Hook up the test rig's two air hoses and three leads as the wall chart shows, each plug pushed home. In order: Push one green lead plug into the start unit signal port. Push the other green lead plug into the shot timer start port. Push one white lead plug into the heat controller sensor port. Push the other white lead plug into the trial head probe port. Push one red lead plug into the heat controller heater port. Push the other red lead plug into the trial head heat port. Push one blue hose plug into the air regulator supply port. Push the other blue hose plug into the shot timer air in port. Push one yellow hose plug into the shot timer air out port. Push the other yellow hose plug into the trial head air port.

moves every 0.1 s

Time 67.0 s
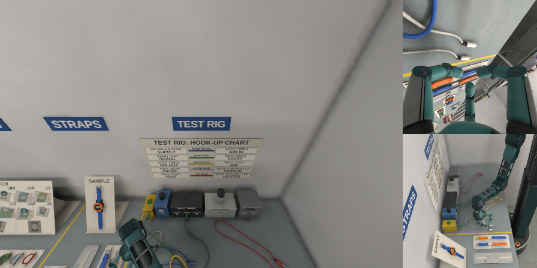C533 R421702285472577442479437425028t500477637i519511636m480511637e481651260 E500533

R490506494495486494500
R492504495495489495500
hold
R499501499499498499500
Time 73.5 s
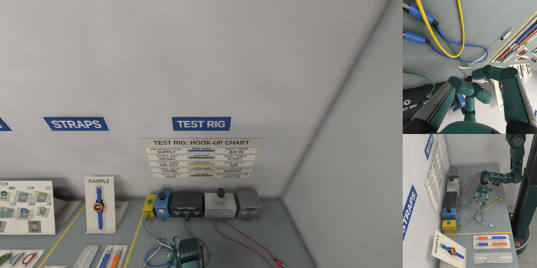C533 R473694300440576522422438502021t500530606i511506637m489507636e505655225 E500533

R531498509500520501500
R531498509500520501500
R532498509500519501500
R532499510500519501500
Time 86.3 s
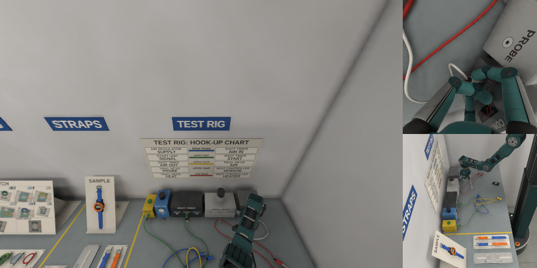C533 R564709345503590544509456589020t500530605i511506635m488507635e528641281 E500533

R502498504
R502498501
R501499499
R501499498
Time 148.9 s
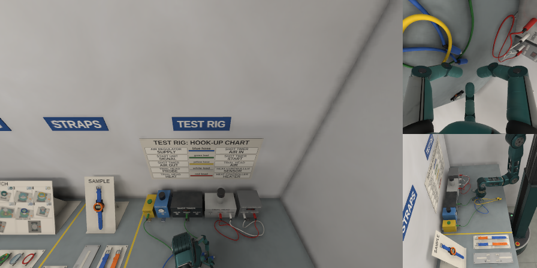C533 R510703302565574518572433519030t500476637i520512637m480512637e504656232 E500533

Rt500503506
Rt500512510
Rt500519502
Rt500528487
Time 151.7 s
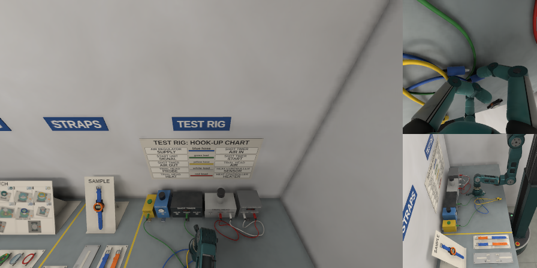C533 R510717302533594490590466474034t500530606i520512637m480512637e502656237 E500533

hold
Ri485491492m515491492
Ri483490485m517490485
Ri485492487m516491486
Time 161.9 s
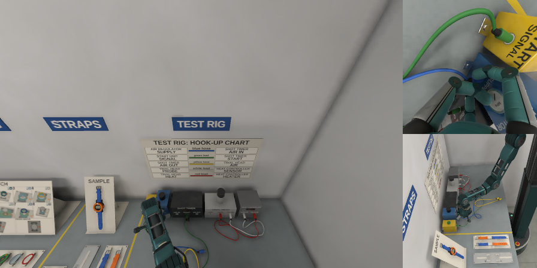C533 R446709343506586550512450586021t500529604i512507637m488507636e480645274 E500533

hold
hold
Rt500501503i508504501m493504501
Ri520512509m480512510
Ri521512509m480512509
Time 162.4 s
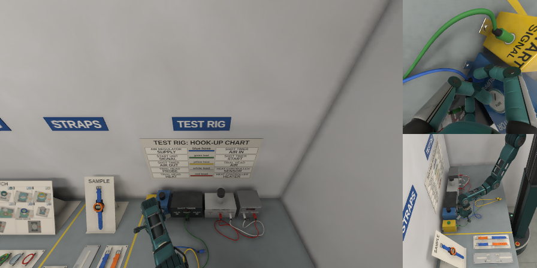C533 R446709343506587550512450586029t500530606i516509638m482510638e480645274 E500533

Ri520511508m488507508
Ri515509506m500500504
Ri508505506m506496502
Rt500499499i501501505m507496500
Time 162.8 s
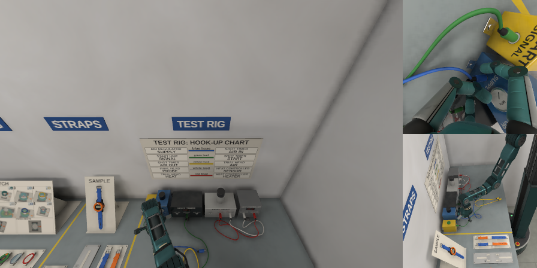C533 R446709342506587550512450586045t500530607i527515646m472516647e480646274 E500533

Ri495497504
Ri494496504
Rt500500501i493496502
Ri495497499
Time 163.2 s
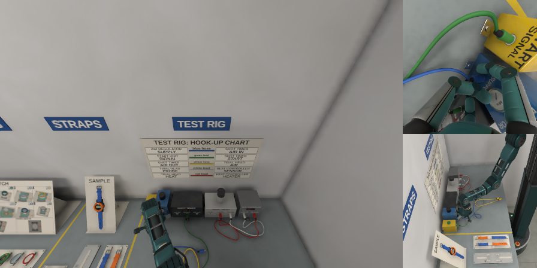C533 R446709343506586550512450586036t500529606i519511650m477514646e480646274 E500533

Ri500500496
R500499500i509505497
R500492495505498499500i510506497
R499485489510495499500i510506496
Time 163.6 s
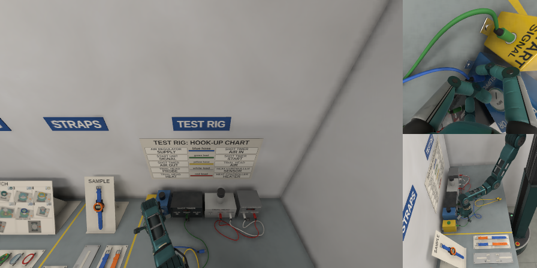C533 R446708342506585552511448585037t500529607i521512646m477513646e481646272 E500533

R499481481513493499500i509505499m501499501
R499481475514493499500i500500505m502499504
R500483475514493498500i492495504m503499505
R500486478512494498500i490494503
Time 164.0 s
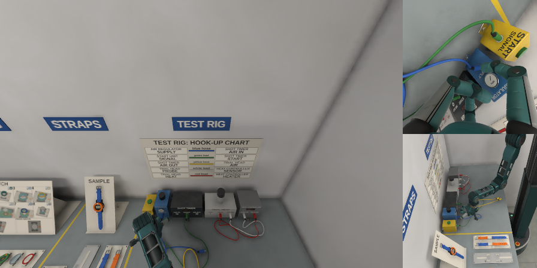C533 R445700334501574567502433574040t500529607i526515648m478513650e487652258 E500533

R500491487507497499500i494497504m502499502
R500497496503499500500
hold
hold
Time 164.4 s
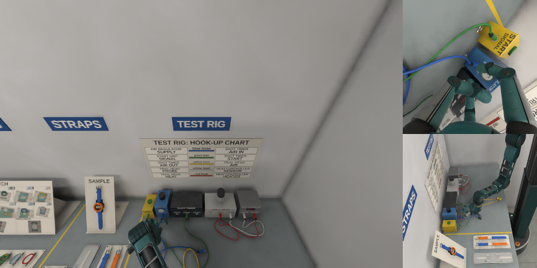C533 R445698331499569572500428569035t500529607i520512652m479512652e489654253 E500533

R508498496501505501500t500490511i500500492m501500492
R516495492501511503500t500463526i500500485m500500485
R523494489501515504500t500451527
R527494489501518504500t500460518
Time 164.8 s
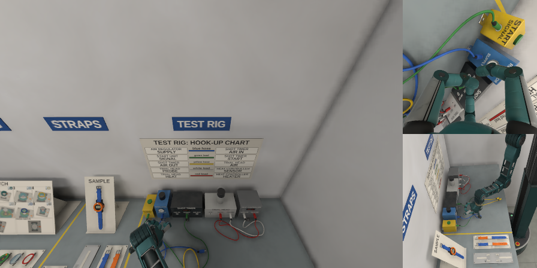C533 R451696328506569572511427568013t500499630i519511639m481511639e493655250 E500533

R528496488501519504500t500478507
R528498488500519503500t500492502
R527500488500519502500
R527501489499520502500
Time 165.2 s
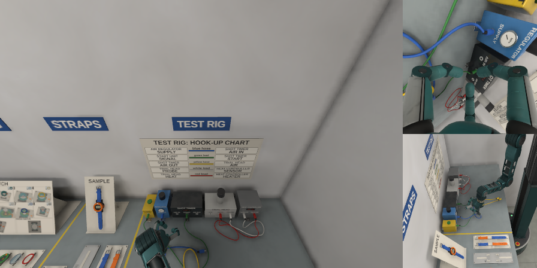C533 R463695323522569569532428562030t500477637i520512637m480512637e497656245 E500533

R527502489499520502500
R526502490499519502500
R525503490499519502500
R525503490498520501500
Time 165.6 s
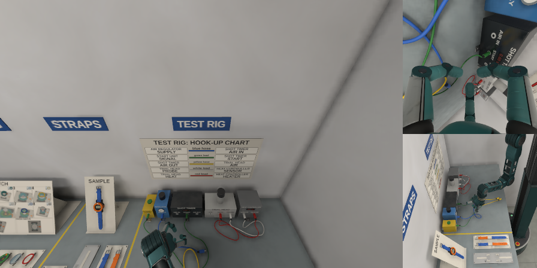C533 R474696319538571559550430552030t500477637i520512637m479512637e500656242 E500533

R524503491498520501500
R524504491498519501500
R523505491498519500500
R522505491498519500500
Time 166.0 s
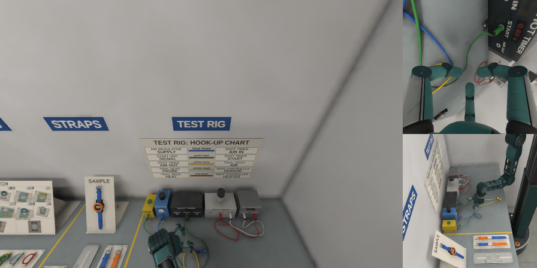C533 R484698315551573545563433538030t500477637i520512637m479512637e501656241 E500533

R521506492497520500500
R521507493497520500500
R521508493496519499500
R520509493496518498500
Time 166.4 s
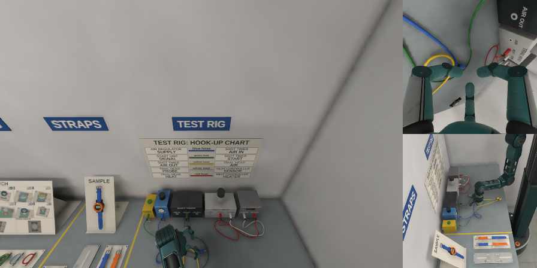C533 R493701311561575526571434522030t500477637i520512637m479512637e501656242 E500533

R516508494496516498500
R512506496497512499500
R507503498499507500500
hold
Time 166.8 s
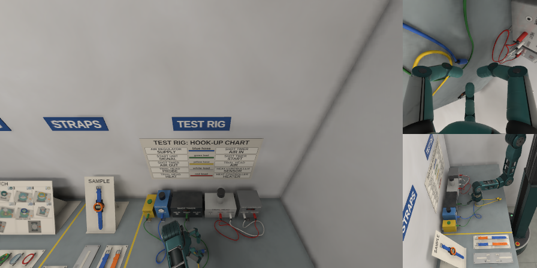C533 R499703309566574511573433512030t500477637i520512637m479512637e500656244 E500533

R500500500500500500500
hold
Rt500502506
Rt500511510
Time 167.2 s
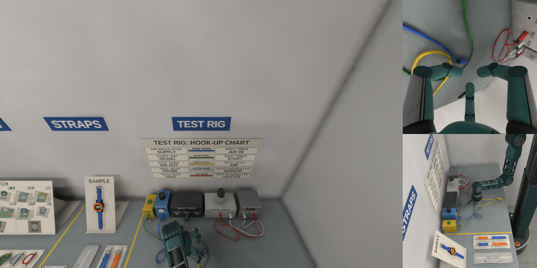C533 R499703309566574511573433512030t500478640i520512637m479512637e500656244 E500533

Rt500519502
Rt500528487
Rt500530479
Rt500527477
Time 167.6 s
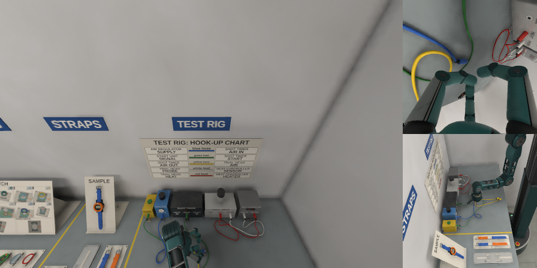C533 R499703309566574511573433512022t500510629i520512637m479512637e500656244 E500533

Rt500522476
Rt500515481
hold
hold
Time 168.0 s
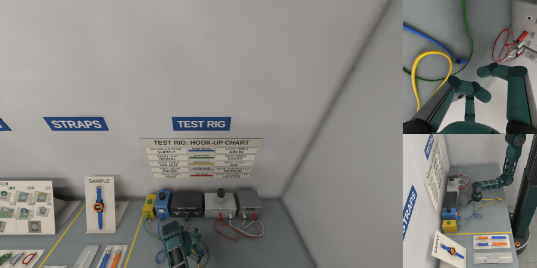C533 R499703309566574511573433512034t500529607i520512637m479512637e500656244 E500533

R501505499498497505500t500501499
R501510498497494511500
R502513498496492516500
R502514499496491517500
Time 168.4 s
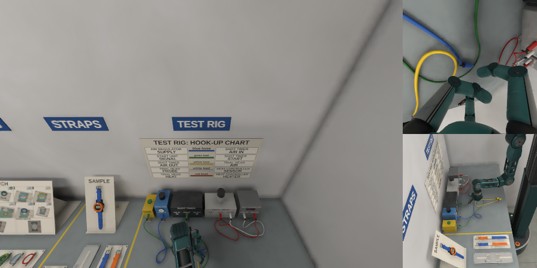C533 R499708308552585512582447521035t500530606i520512637m479512637e501656242 E500533

R502515499496491517500
R502516499496491516500
R501518499497493512500
R501520499498496507500
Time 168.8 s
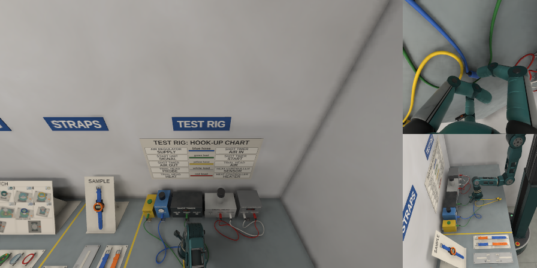C533 R499715308533594513588465533034t500530607i520512637m479512637e502656241 E500533

R500514500
hold
R500500500
hold
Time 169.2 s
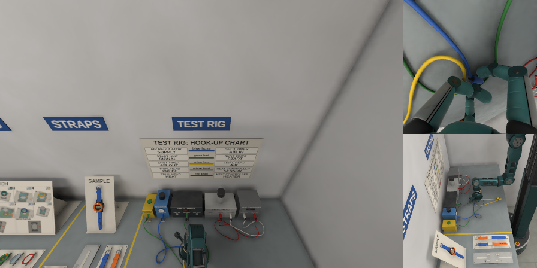C533 R499717308532594513588466534035t500530606i520512637m479512637e502656241 E500533

Ri490494503m510494503
hold
Ri485491492m515491492
Ri483490485m517490485
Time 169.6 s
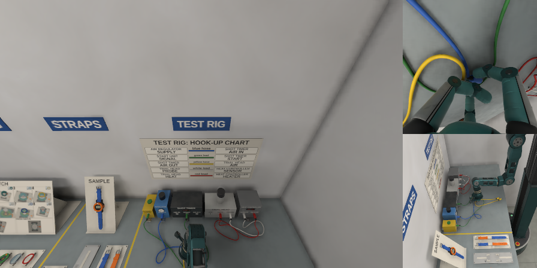C533 R499717308532594513588466533022t500530607i513507638m487507638e502656241 E500533

Ri485491486m515491486
Ri486492489m514492489
Rm514493490
hold
Rt500500499m514493490
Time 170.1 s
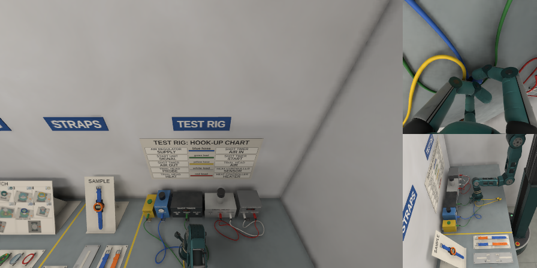C533 R499717308532594512588466533022t500530606i512507637m488507636e502656241 E500533

hold
hold
R500492500502500495500
R500483500503500490500
R499475501505499486500
